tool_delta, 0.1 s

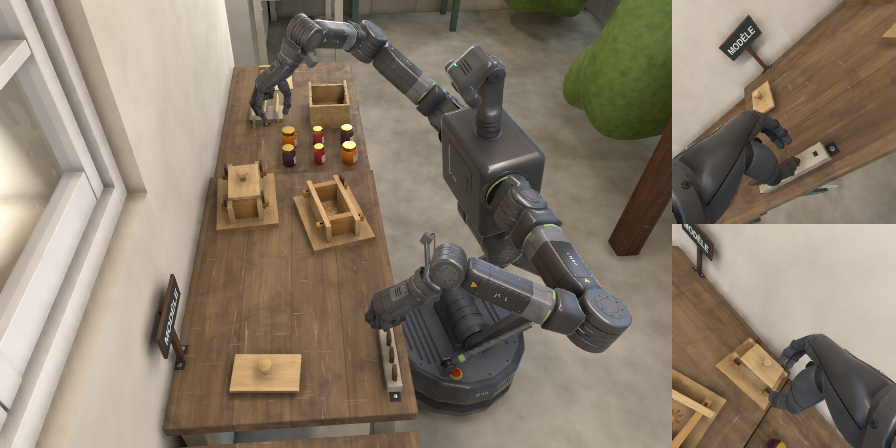R -174 722 1198, 0 100 0, -94 0 -35, 45, tips 15 16 125, 24 77 125, 6 76 125, -10 40 66, -21 39 59. L 108 943 675, 0 100 1, 100 0 8, 25, tips 15 -27 124, 24 -67 126, 6 -67 125, -10 -40 66, -22 -39 60. Base. Camera 1035, -1 69 72, 100 1 0

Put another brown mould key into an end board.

R500500500500500500499t500500500i500500500r500500499l500500500 L483502503501500501499t500500500i500500500m500500500r500500500l500500500 B500500500
